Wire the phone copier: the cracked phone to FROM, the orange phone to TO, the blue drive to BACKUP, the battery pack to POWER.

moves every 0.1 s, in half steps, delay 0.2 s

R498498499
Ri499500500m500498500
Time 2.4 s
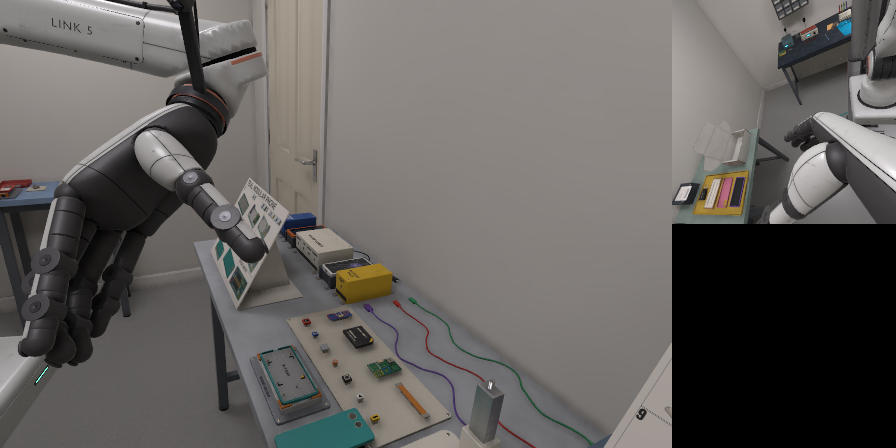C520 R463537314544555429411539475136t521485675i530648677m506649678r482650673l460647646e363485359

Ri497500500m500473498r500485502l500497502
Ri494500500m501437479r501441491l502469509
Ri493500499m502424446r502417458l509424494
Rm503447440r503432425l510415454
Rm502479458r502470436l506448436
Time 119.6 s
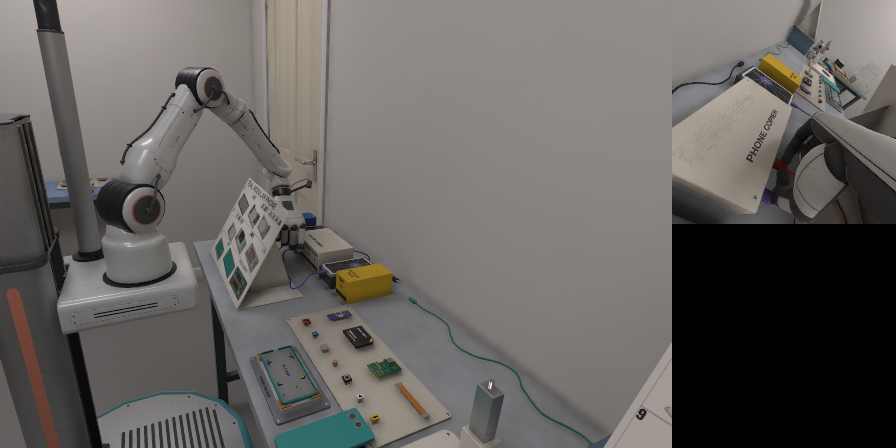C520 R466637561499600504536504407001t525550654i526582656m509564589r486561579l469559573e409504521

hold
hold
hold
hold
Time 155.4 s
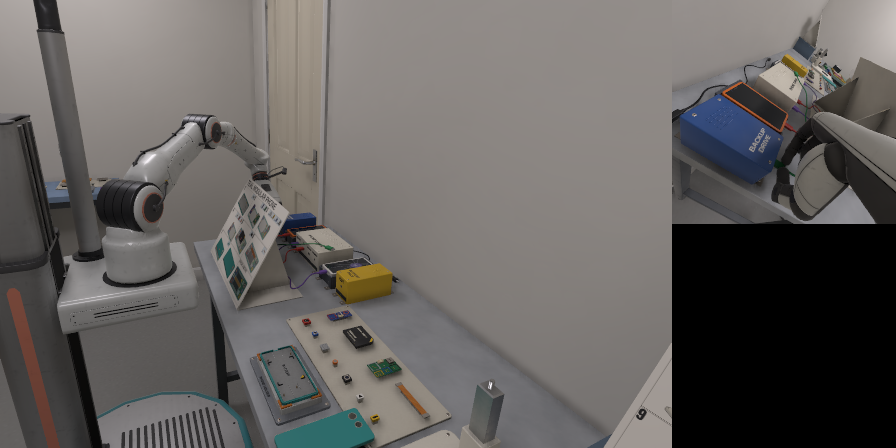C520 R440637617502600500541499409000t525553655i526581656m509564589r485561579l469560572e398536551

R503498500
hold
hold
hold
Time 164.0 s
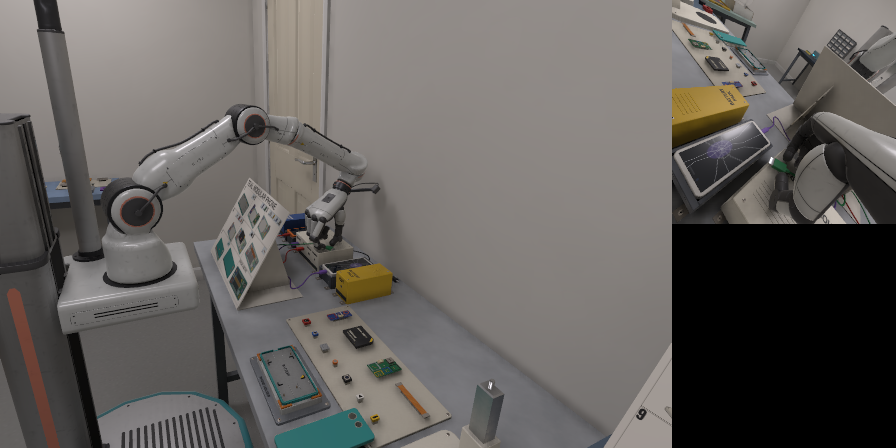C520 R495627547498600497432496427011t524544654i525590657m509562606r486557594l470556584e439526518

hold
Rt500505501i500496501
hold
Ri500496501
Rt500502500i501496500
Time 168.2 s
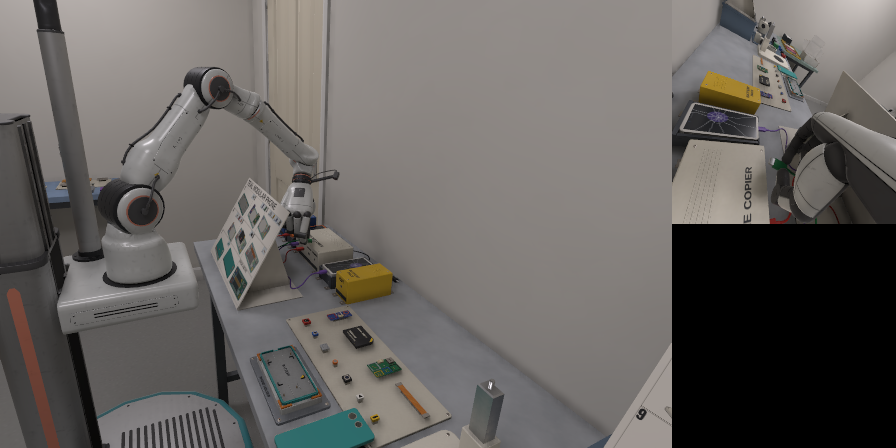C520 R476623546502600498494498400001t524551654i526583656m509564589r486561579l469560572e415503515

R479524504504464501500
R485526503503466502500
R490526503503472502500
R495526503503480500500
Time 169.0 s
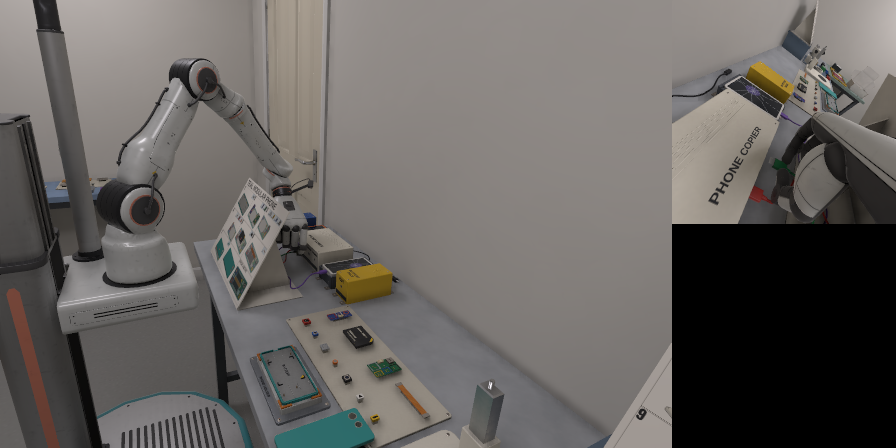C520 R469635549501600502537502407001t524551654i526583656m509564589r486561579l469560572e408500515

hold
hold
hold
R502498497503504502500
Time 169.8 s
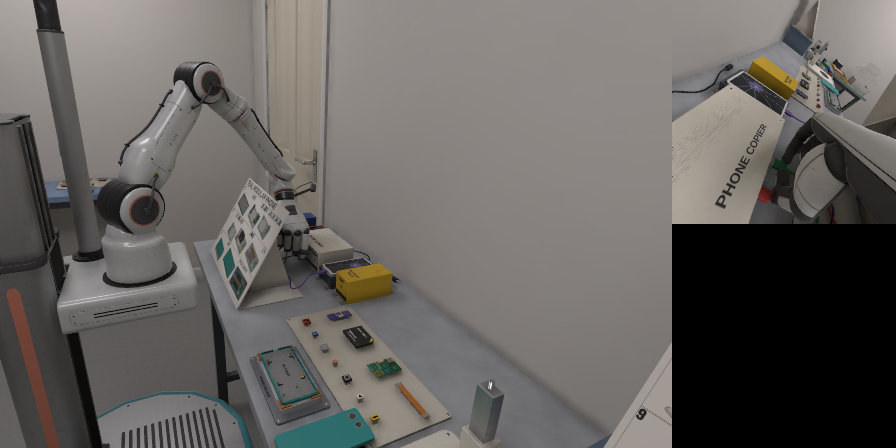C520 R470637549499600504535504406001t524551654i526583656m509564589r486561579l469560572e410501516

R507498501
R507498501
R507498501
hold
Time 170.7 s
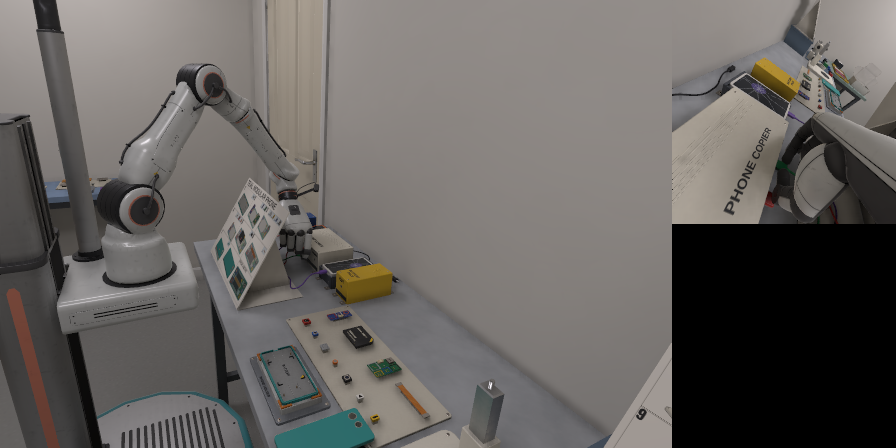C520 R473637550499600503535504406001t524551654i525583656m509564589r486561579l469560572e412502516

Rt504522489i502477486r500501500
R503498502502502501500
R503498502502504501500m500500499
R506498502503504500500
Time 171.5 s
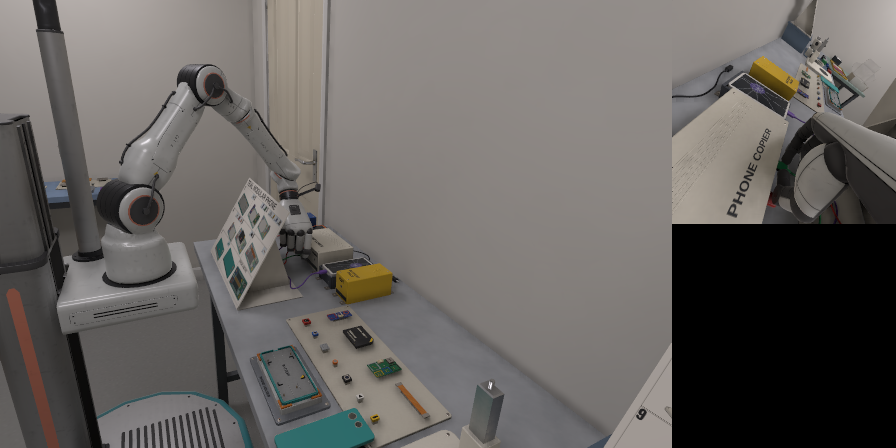C520 R473637551499600504531504405001t523551654i525582657m509564589r486561580l469560572e412503517

R512498507502504501500
R512498507
R511496506501502498500
R510498503
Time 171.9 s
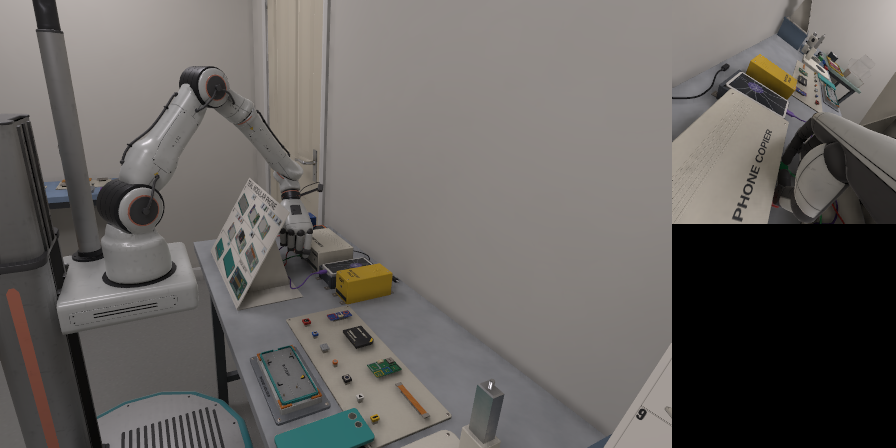C520 R474637551499600505528505404001t522551655i525582657m509564589r486561580l469560572e413504517

R512498501
R513498503502500501500t507523487i505478486
R512498501
hold
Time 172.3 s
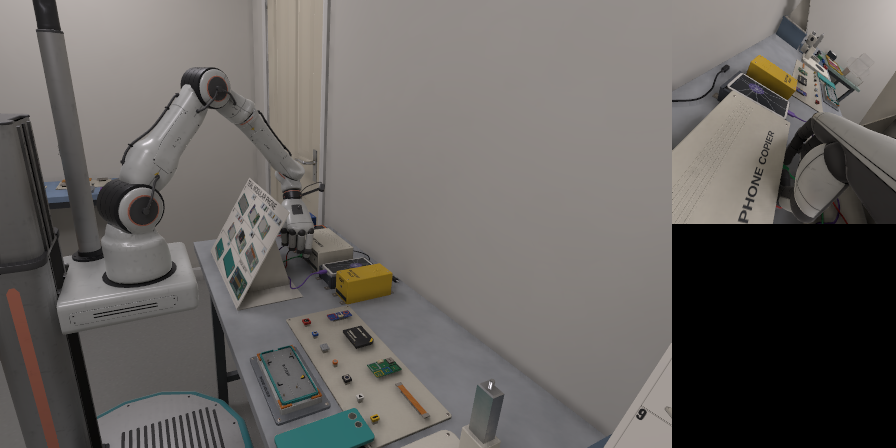C520 R475637552499600505527505404001t523551655i526582657m509564589r486561580l469560572e414504518

hold
Rt503512495i502488494
R500494497500498500500t499500500i500499500
R485480490498492499500t500499500i500501500
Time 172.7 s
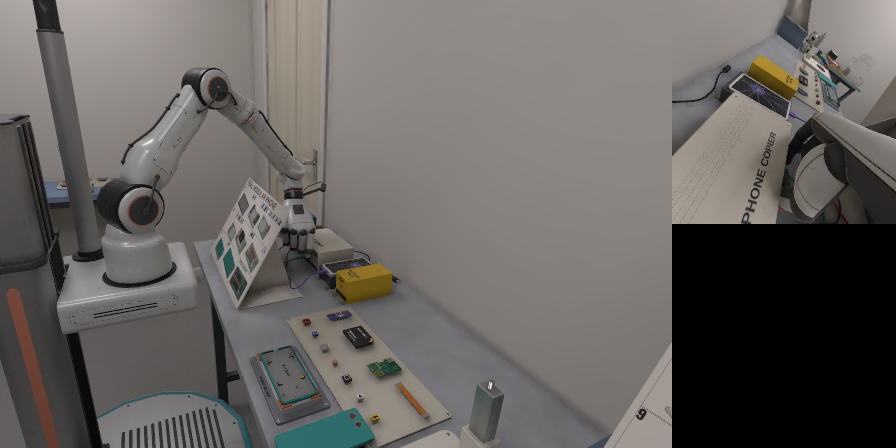C520 R475637552499600505527505404001t524551655i526582657m509564589r486561580l469560572e414504518

R466466481495486496500t500498500i500502500
R456466475494484495500t500497500i499503500
R457476477495486496500t500494500i499507500m500498506r500497504l501497503
R475488486497492500500t501495500m500497510r500496505l500498504
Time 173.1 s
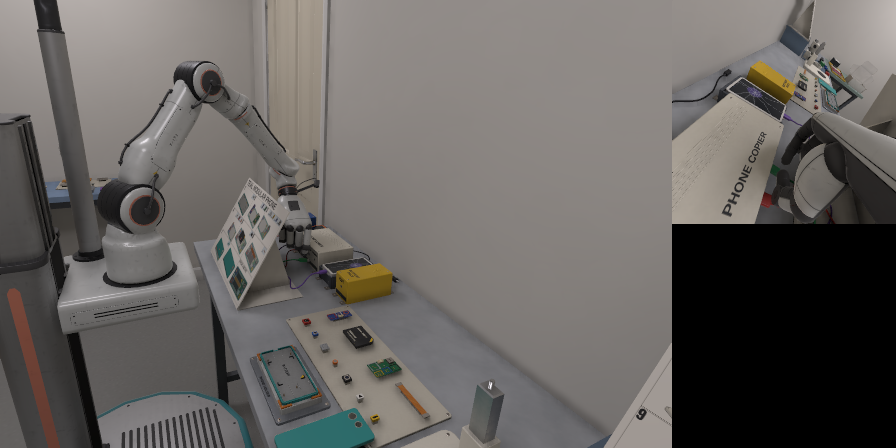C520 R471633550500600503534503406003t523549655i526583657m509564589r486561580l469560572e410501515

R491496493m500497511r500498509l501497508
Rm499500509r500499506l500499505
R500500497m499501506
Rm500500503r500500503l501500502
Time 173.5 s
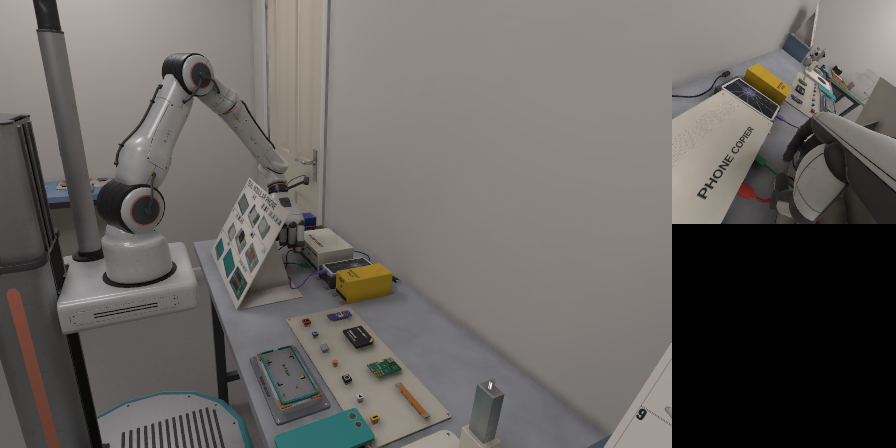C520 R466631547501600502539501408010t524544655i525589657m509560600r486557587l469556579e405497511

Rm500501502r500500503l501500502
Rm500501502r500500503l501500502
Rr500500503l500500503
hold
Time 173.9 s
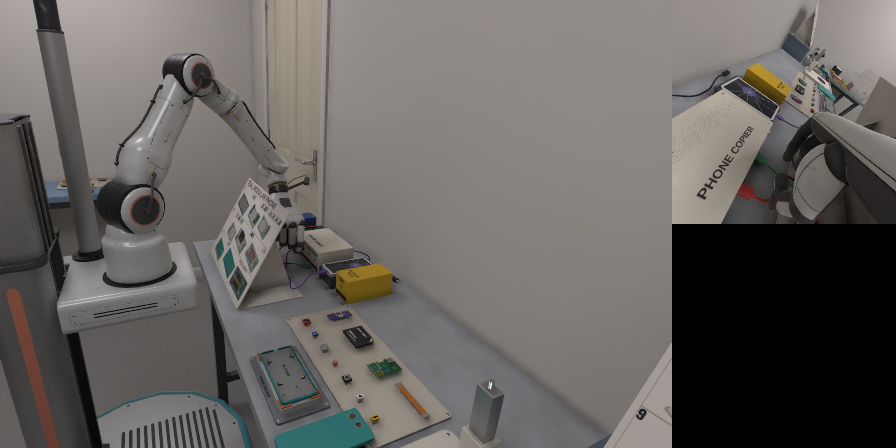C520 R466631547501600501539501408011t524544655i525590657m509561604r486557591l469556582e405497512

hold
Rl501499501
hold
hold
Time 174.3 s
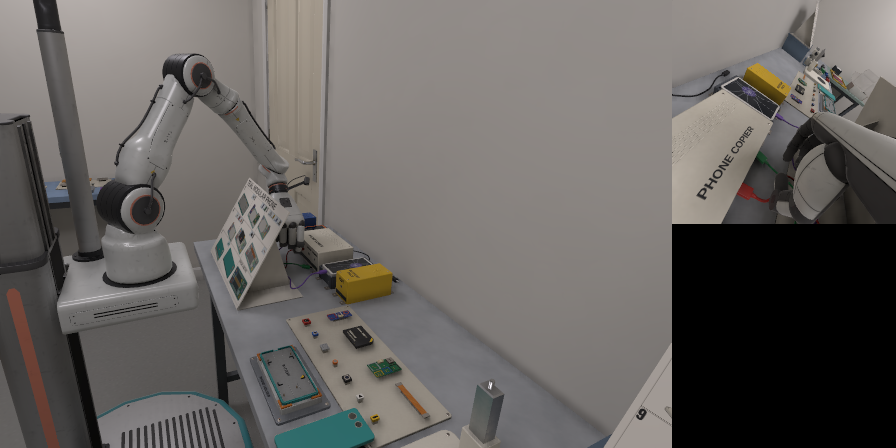C520 R466631547501600501539501408011t524544655i525590657m509562605r486557594l469556584e405497512

hold
hold
hold
hold
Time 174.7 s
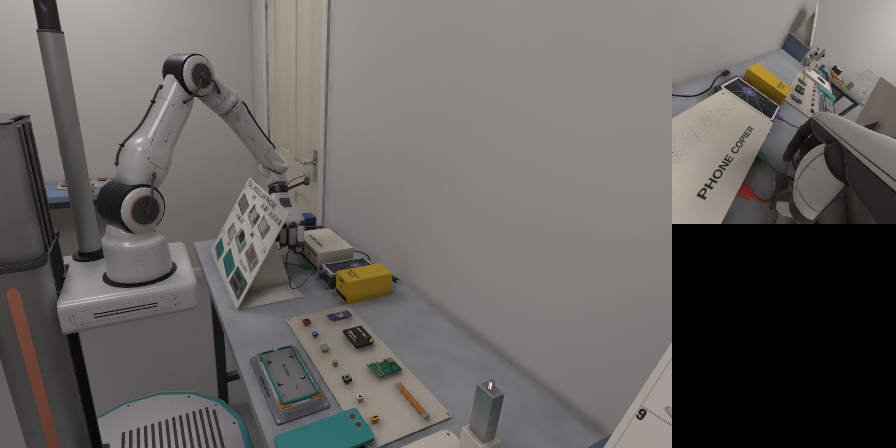C520 R466631547501600501539501408011t524544655i525590657m509562605r486557594l470555585e405497512

hold
hold
hold
hold
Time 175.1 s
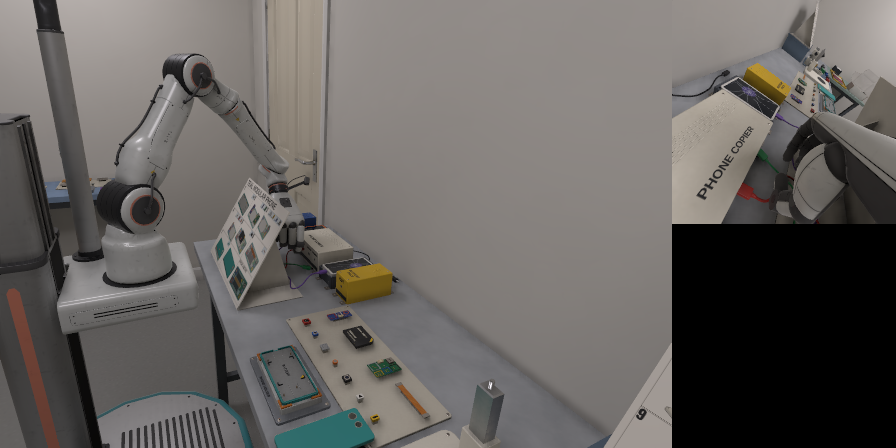C520 R466631547501600501539501408011t524544655i525590657m509562605r486557594l470555585e405497512

hold
hold
hold
R516514490498502499500
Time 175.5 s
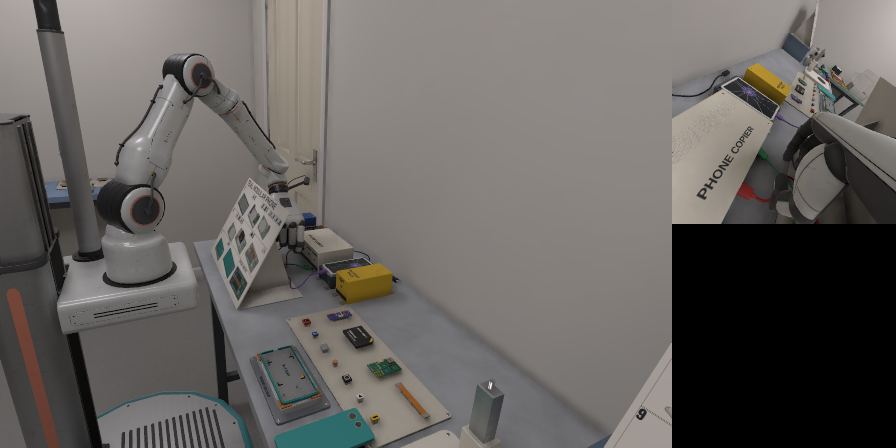C520 R466631547501600501539501408011t524544655i525590657m509562605r486557594l470555585e405497512

R533528480496504499500
R540536478494504498500
R534534483494502498500
R523530487
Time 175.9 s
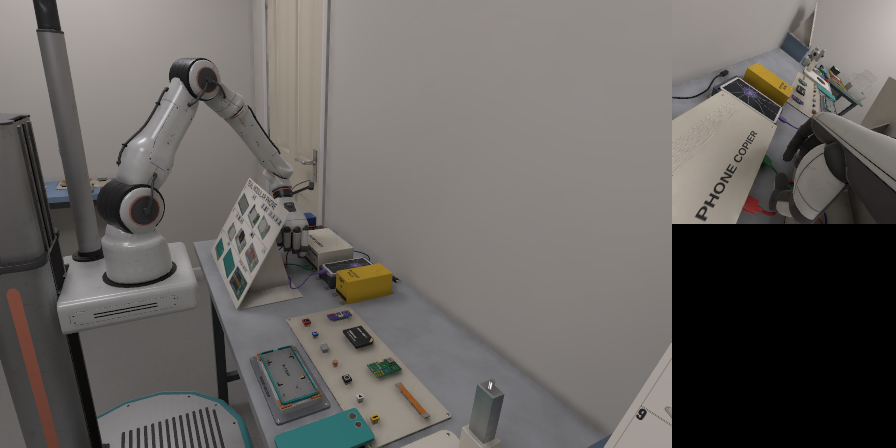C520 R471635545501600499537499407011t524544655i525590657m509562605r486557594l470555585e409499514

R512524491
R505522497
R503524500
R503524500
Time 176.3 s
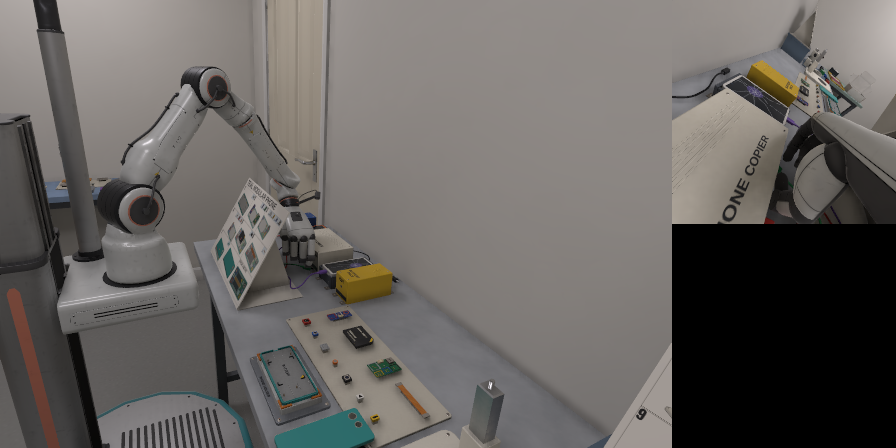C520 R476642542501600497537496407011t524544655i525590657m509562605r486557594l470555585e414504517

R503522500
R501512498
Rt501500500
hold
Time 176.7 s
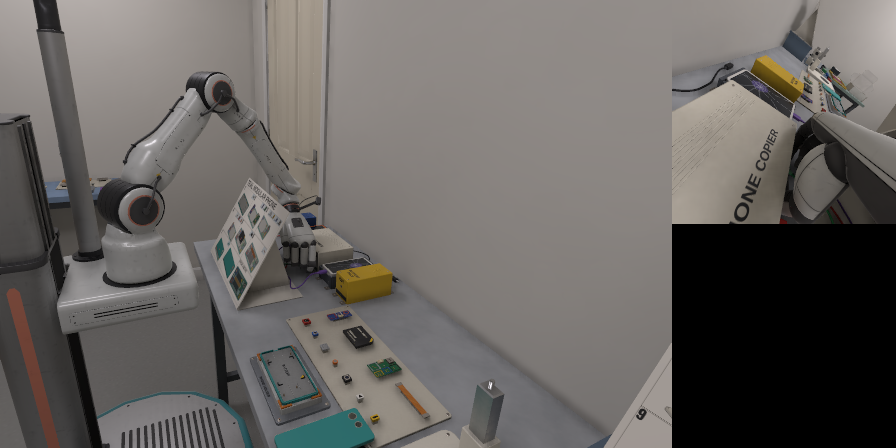C520 R477646543502600497536496407010t524544654i525590656m509562605r486557594l470555585e416507520

Rt501499500
Rt501502500i500497500
Rt500504501i500495501
hold
Rt500503501i500496501
Rt500498500i500499500
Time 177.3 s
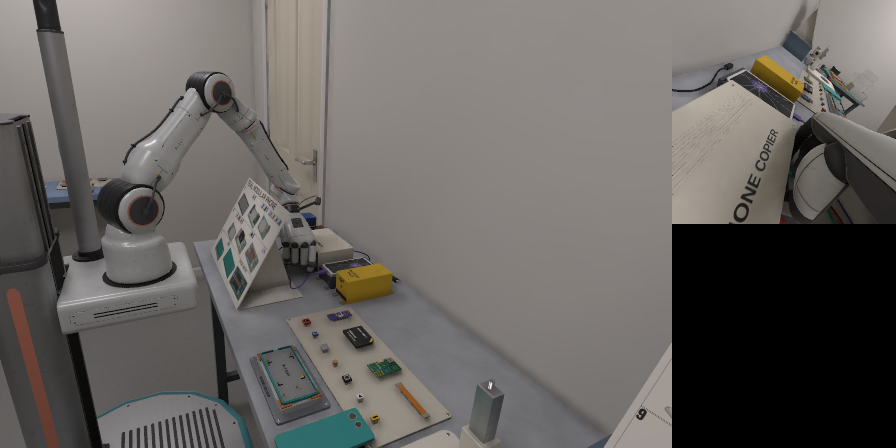C520 R477646543502600497536496407008t524546654i525587656m509562605r486557594l470555585e416507520

Rt501502498i501496498m500500498r500500498l500501498
Rt501507496i501492496m500500495r500500496l501500496
Rt502510496i502490495r500500496l501501496
Rt501509497i501492497m500500495r500500496l501501496
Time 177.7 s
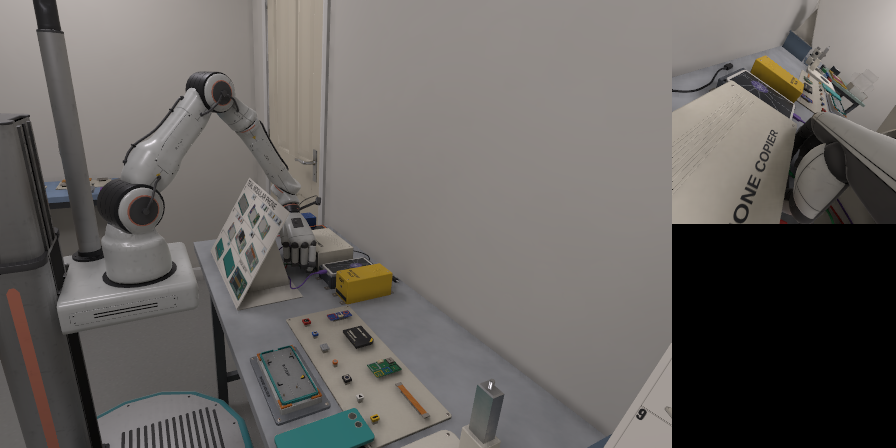C520 R477646543502600497536496407005t524547654i525585656m509562605r486557594l470555584e416507520

Rt501509497i501491497m500500496r500500496l501501496
Rm500500496r500500496
Rt502509497m500500496r500501496l500501497
Ri502491497m500500496r500501496l500501497
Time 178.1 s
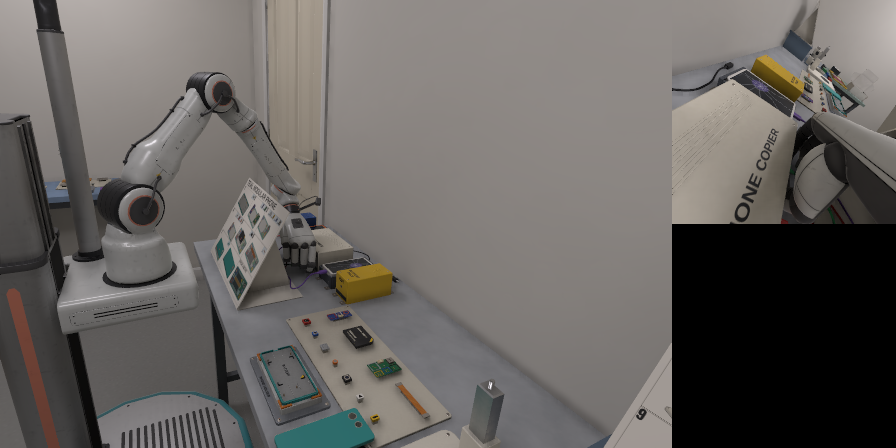C520 R477647543502600497536496407001t524550652i526583655m509562598r486557588l470557579e416507520

Rt502510497m500500496r500501496l500501497
R498500499m500501496r499501496l500501497
R497494498
R494488495500502500500i501490496m500502498r499502498l500501498
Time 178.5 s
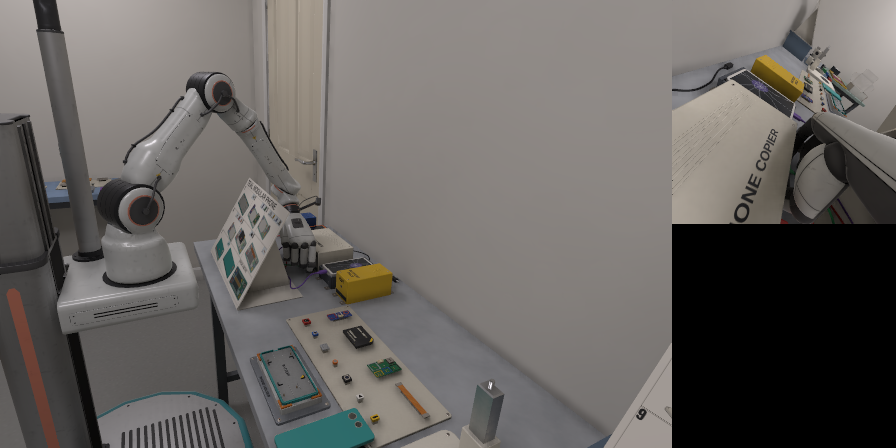C520 R477647543502600497536496407001t524550653i526582655m509562593r486558583l470558575e416507520

R489488491500506500500
R486490492500508500500
R485492490500508500500m500500499r500502499
R486494489500508500500
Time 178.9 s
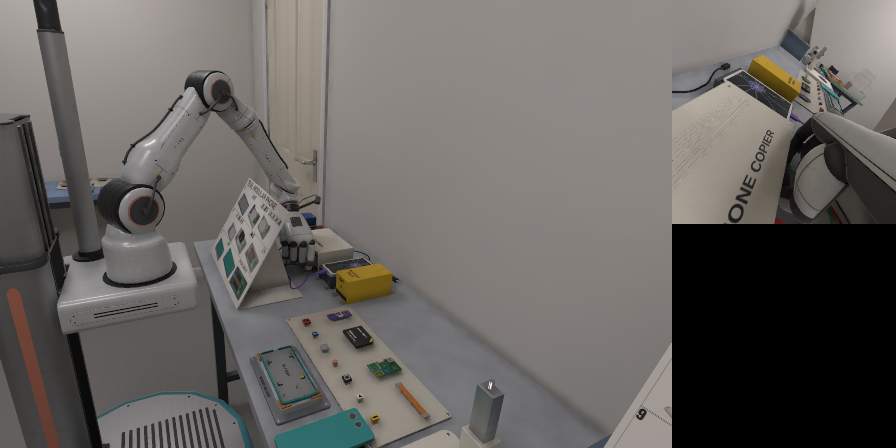C520 R476645542502600497534496406002t524550653i526582656m509564590r486559580l469559572e415506519

R484496488499508502500
R486496489499508502500
R491498493502506501500
hold
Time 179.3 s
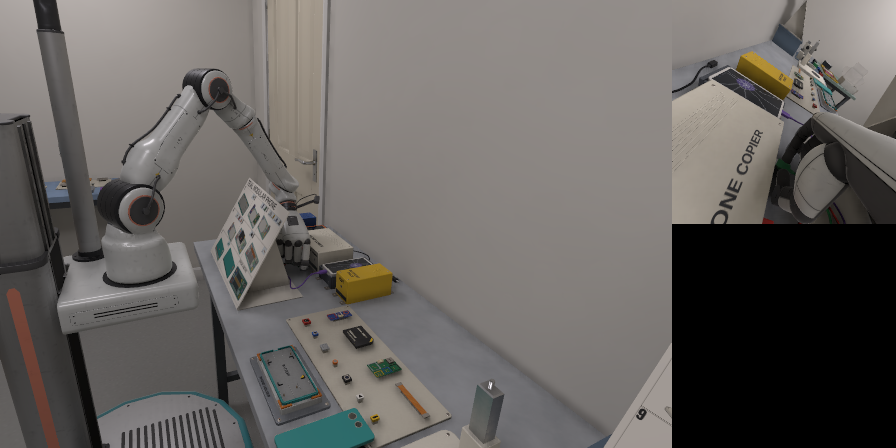C520 R472644540502600496529496404002t524550653i526582656m509564589r486561579l469559572e414505518

hold
hold
R498504499t501505498i501495498
R498510499t501500500i500499500
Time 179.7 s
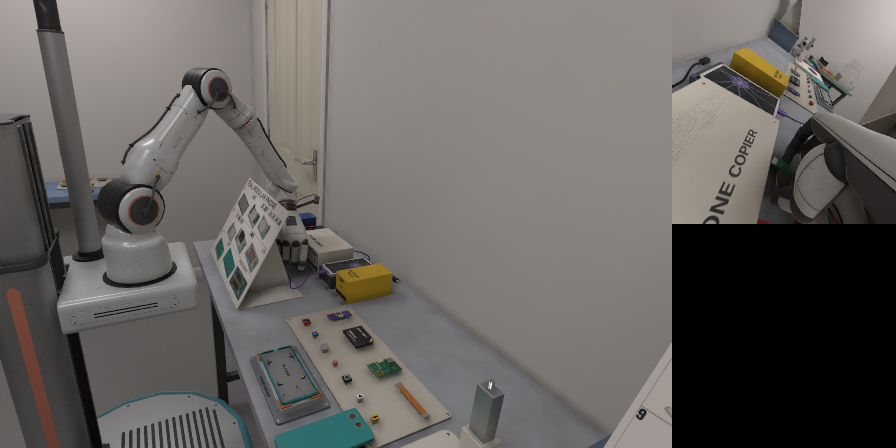C520 R471644540501600497526497404002t524550653i526582656m509564589r486561579l469559572e414504518

R500508497t500499500i500501500
R500502497500502500500t500499500i500502500
R497498498500510500500t500498499i500502499
R494498501500518500500t500497499i500502499
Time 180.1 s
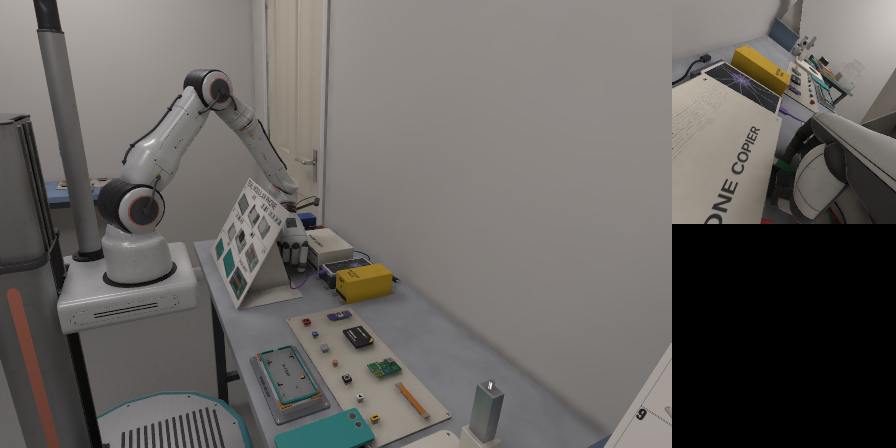C520 R471646540501600497526497403004t524548654i525584657m509564589r486561579l469559572e415505519

R494498501500526500500t500495500i499505499m500499506r500498505l501498505
R494498501500528500500t500497501i499504500m500499508l500498505
R496498499500516500500m500499508r500497509l501498508
Rt501500501i500500501m500500509r500498507l501499506
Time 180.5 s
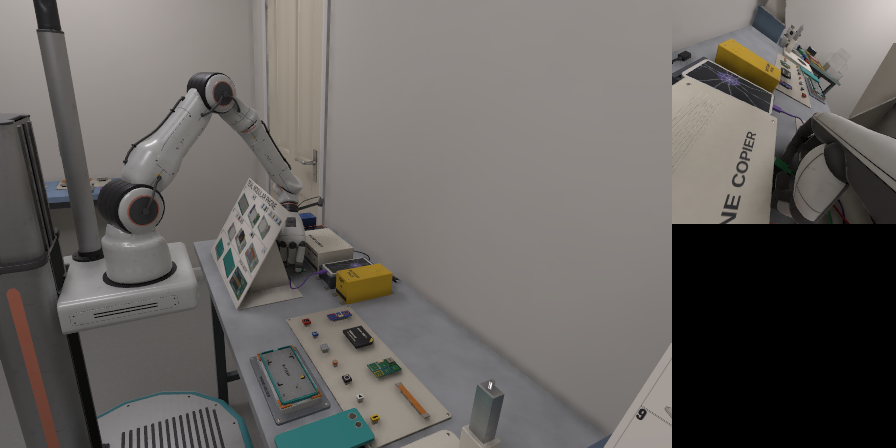C520 R470645540501600496511496401010t524544653i525588656m509563592r486560582l469558575e417507520

R498498499502500501500i500500501m500500508r500500505l500500504
Rm500499505r500500503l500500502
Rm500500503r500500503l500500502
Rr500499503l501499503
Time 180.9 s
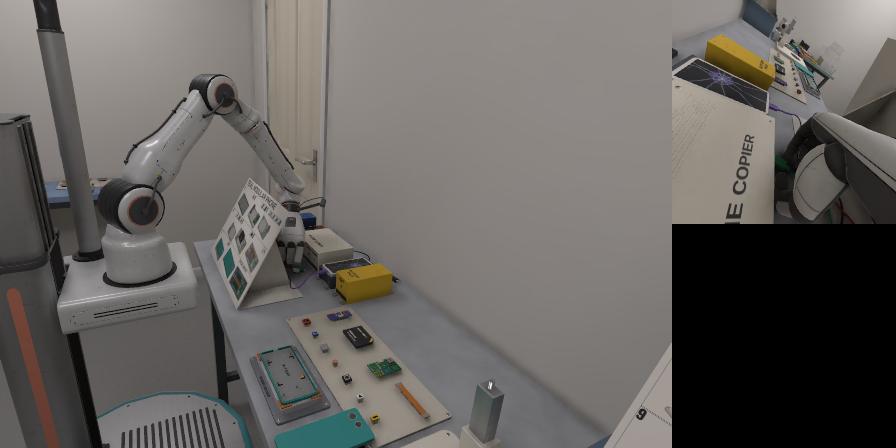C520 R470646540500600496506496400011t525544655i525590657m509562603r486558590l469556582e418508520

R501502496500502500500t500503499i500497499r500500501l501499501
R504504495t500501500i500498500r500500501l501499501
R504506495501502498500t500503499i500496499m500500499r500500499l500500499
R500506497t500500501i500500501m500500501r500500501l500500501
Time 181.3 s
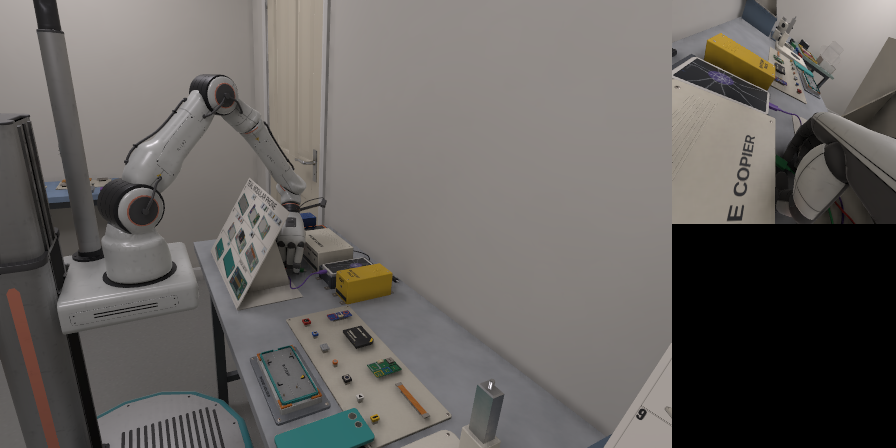C520 R470646540500600496505496400009t525545654i525589656m509562605r486557593l470555584e418508520

Ri500501501
hold
Rt499498501
hold
Rt500501501i500498501
Rt500504501i500496501
hold
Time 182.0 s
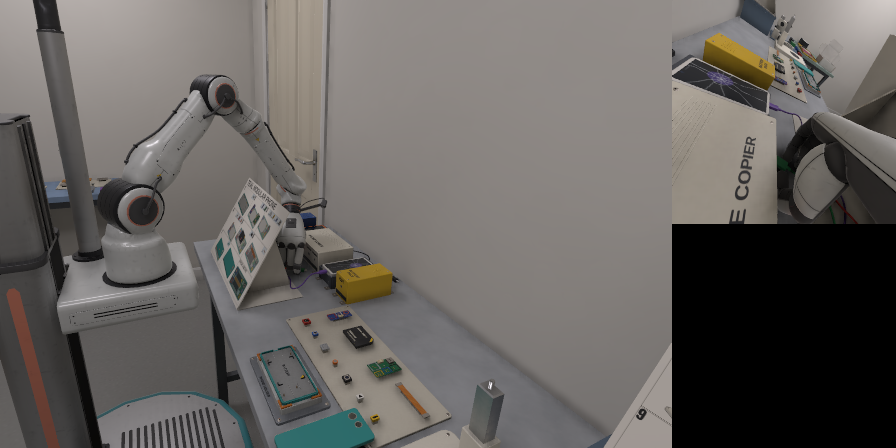C520 R470646540501600497505497400007t525546654i525587656m509562606r486557594l470555585e418508520

Rt500504500i501495500
Rt500500499i500499499r500500499
Rt501504497i501495497m500500496r500500497l501501497
Rt501509496i501491496m500499495r500500496l501501496
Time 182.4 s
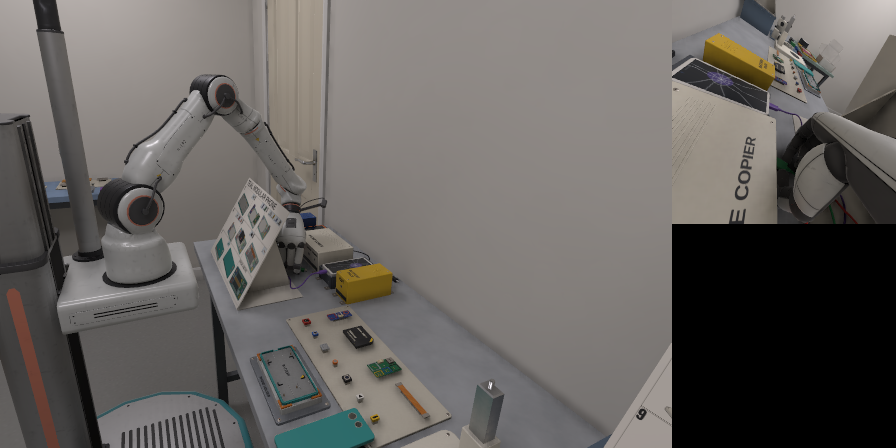C520 R470646540501600497504497400003t525549655i525584656m509562606r486557594l470555585e418508520

Rt501510496i501490496r500500496
Rm500500495r500500496l501501496
Rt501510497m500500495r500500496
Rm500500496r500500496l501501497
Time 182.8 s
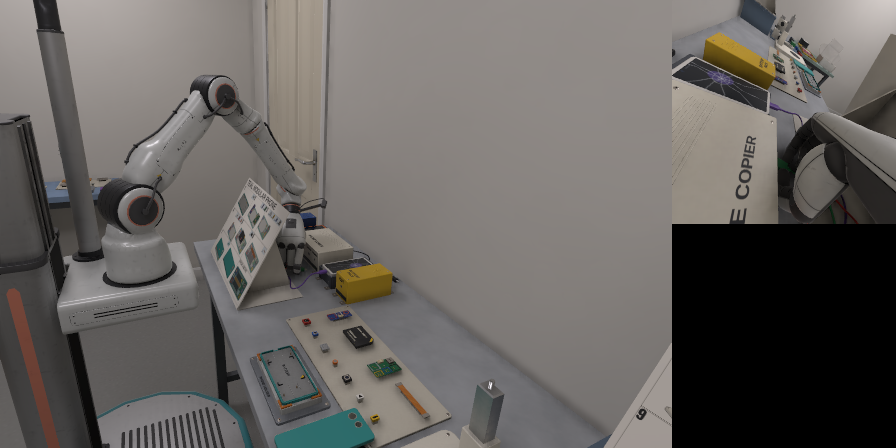C520 R470647540501600497505497400000t525550653i526582655m509561601r486557590l470556581e418509520

Rm500500496r500501496l500501497
R500502497m500500496r500501496l500500497
R498496496m500500496r499501496l500501497
R498490496i502490496m500501496r499501496l500501497
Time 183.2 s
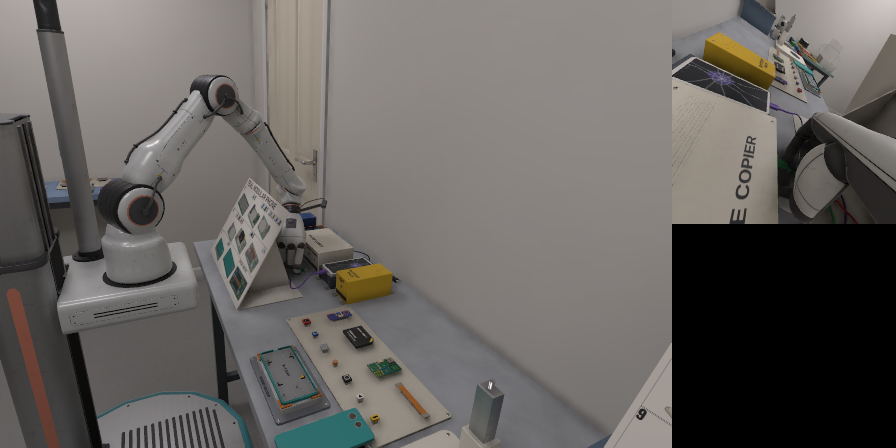C520 R470647540501600497505497400000t525551653i526582655m509561595r486558585l470558577e418509520

R500486497
R501482498m500502498r500502498l500501498
R500480497
R500478497
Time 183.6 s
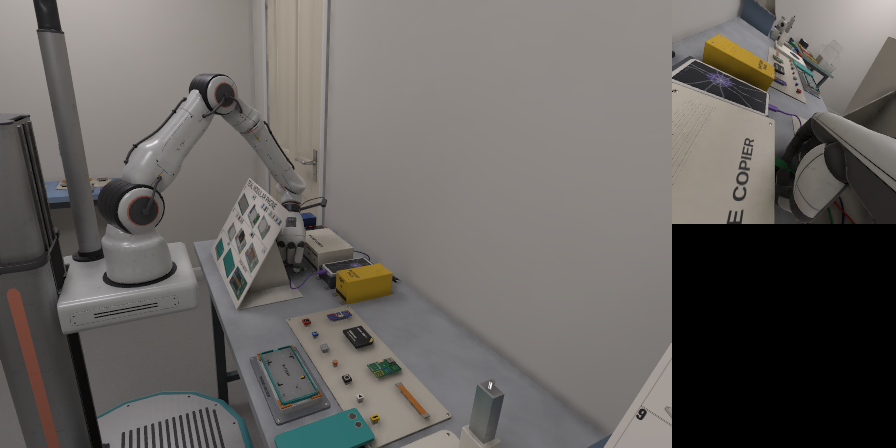C520 R470645540501600497505497400000t524551654i526582656m509562590r486559581l469559573e418508520

R498476499
R498476499
R498484499
hold
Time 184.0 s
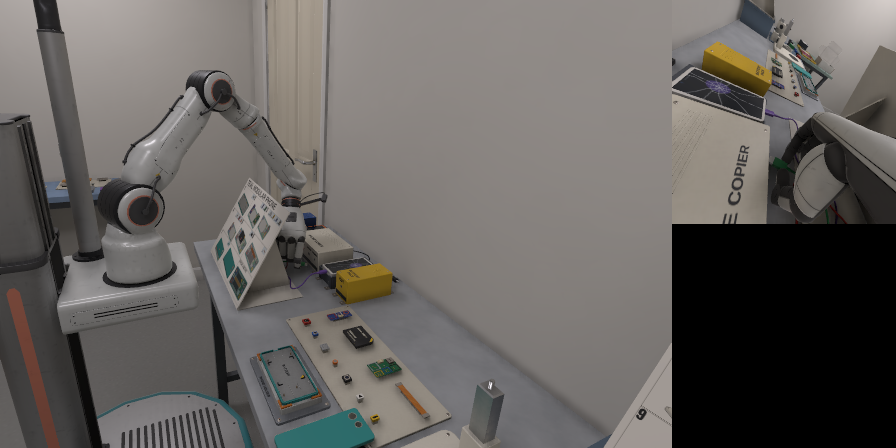C520 R470640540501600497505497400001t524551654i526582656m509564589r486560580l469560572e416505518

hold
R497496500500492500500
R496494505502482501500
R494492511503474500500
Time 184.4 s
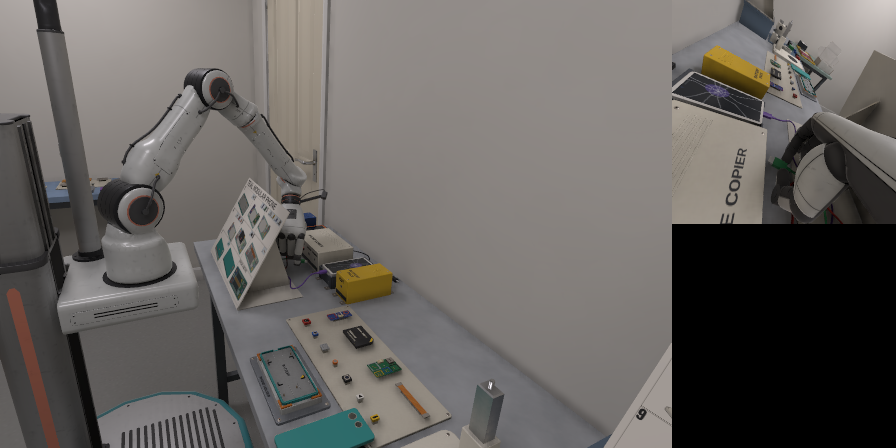C520 R470639540501600497505497400001t524551654i526582656m509564589r486560580l469560572e416505517

R495490513503470500500
R495490513503472500500
R496492512503476500500
R497498513503482500500
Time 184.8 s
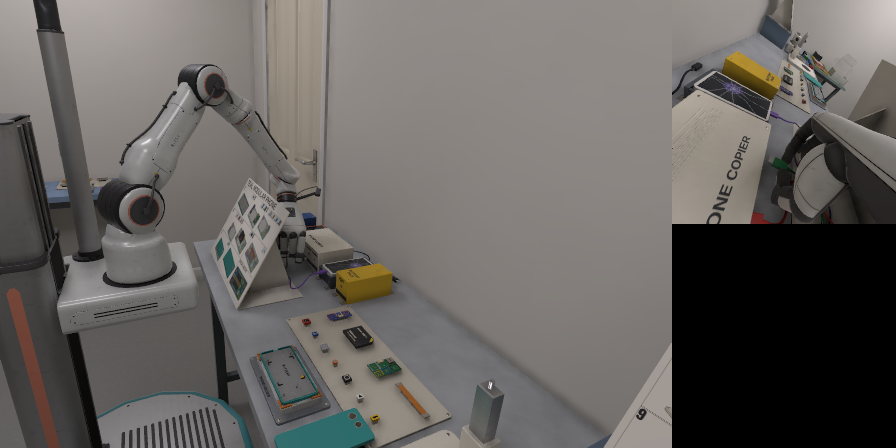C520 R470637543501600498523498403001t524551654i526582656m509564589r486560580l469560572e412502516

R499500517503486500500
R501500518502488501500
R502500517503488500500
R500500510501492498500
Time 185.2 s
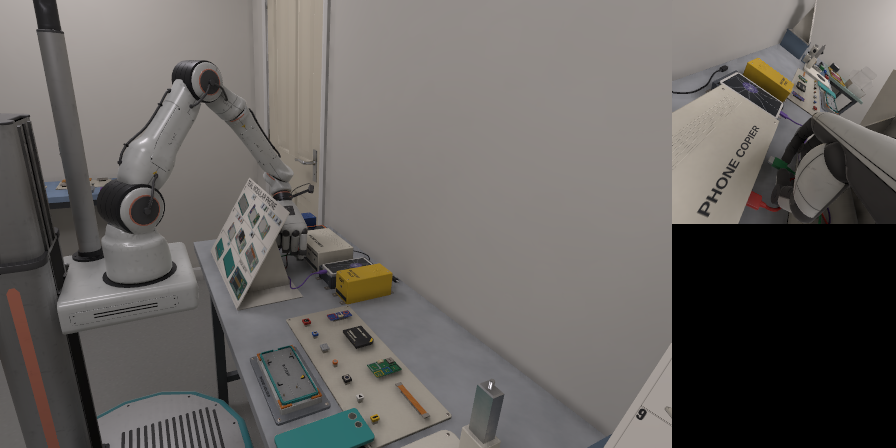C520 R469637546501600500537500407001t524551654i526582656m509564589r486560580l469560572e409500515

hold
hold
hold
R502498497503502500500
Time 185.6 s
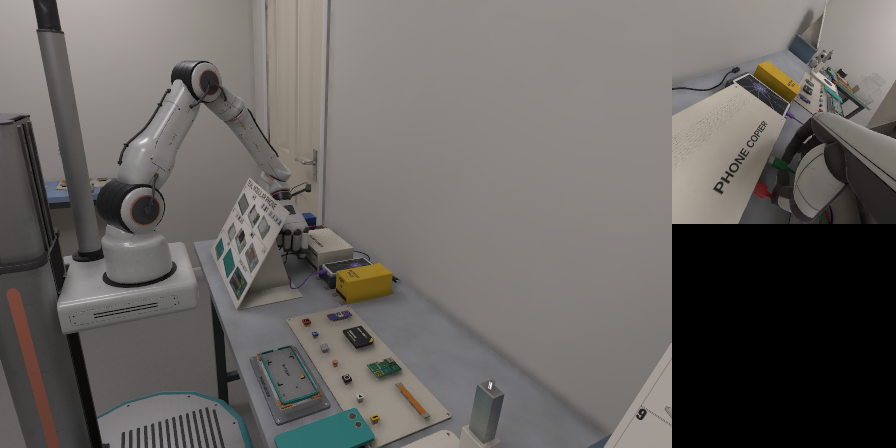C520 R469637549501600501543500410001t524551654i526582656m509564589r486560580l469560572e409501516

R507498498506504499500
R507498498505504497500
R504500498505502494500
R503500500502500494500
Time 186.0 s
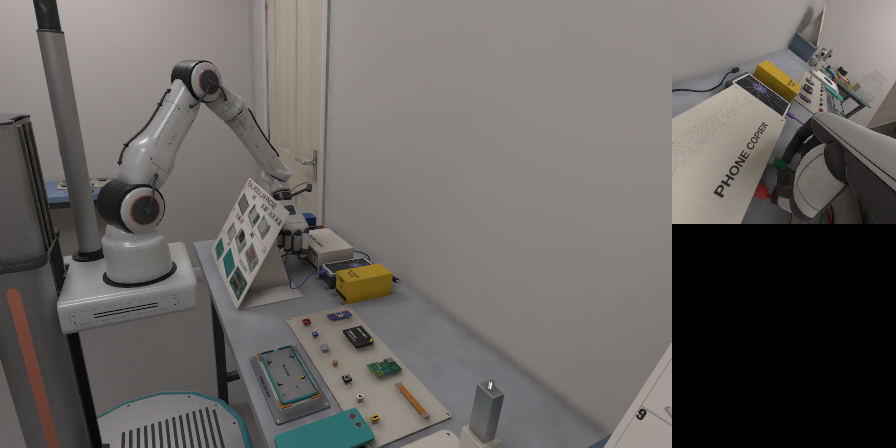C520 R470637549501600503541502409001t524551654i526582656m509564589r486560580l469560572e409500515

R504500501502500494500
hold
R503500500501500498500t502510496r499501499
R504498501501500498500
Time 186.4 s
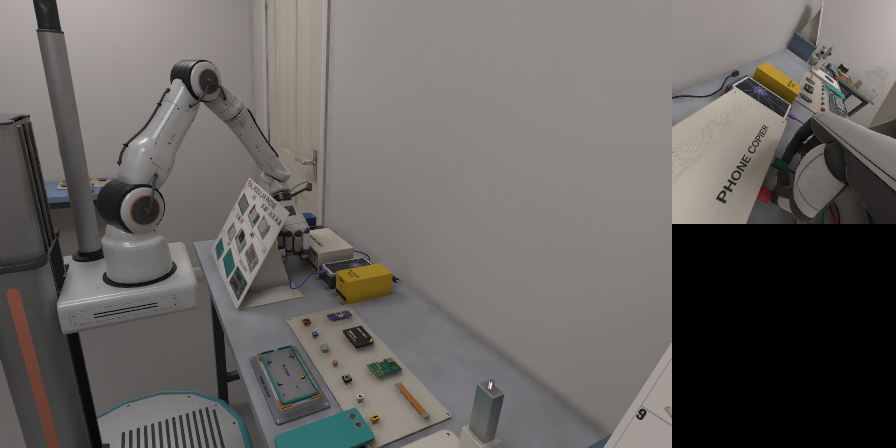C520 R472638550506600505541502409001t524551654i526582656m509564589r486560580l469560572e409500515

R506498502
R504498501501500498500
hold
hold
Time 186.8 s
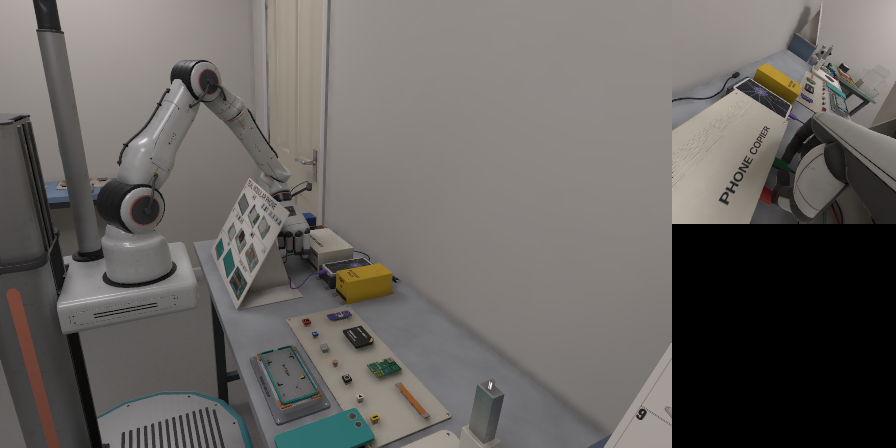C520 R472638550507600505540502409001t524551654i526582656m509564589r485561579l469560572e409500515

R498498499
R495496496499498502500
R495496496
hold
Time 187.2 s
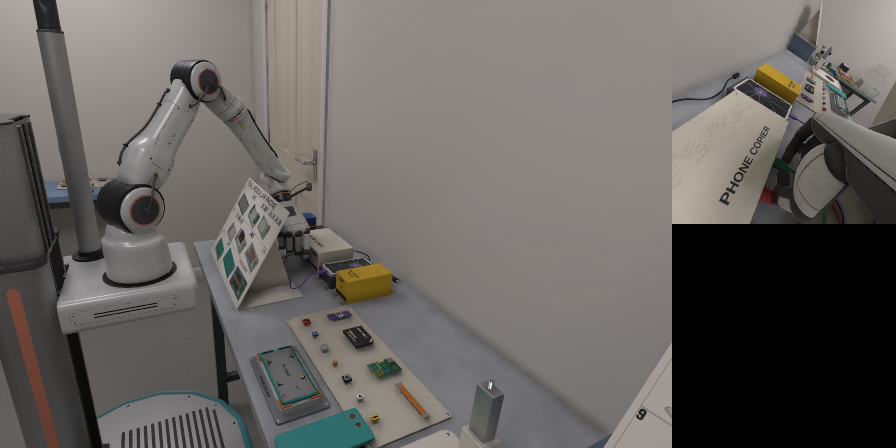C520 R472638550507600506540502409001t524551654i526582656m509564589r485561579l469560572e408500515

hold
R503498500
R504498501
R504498501501502498500
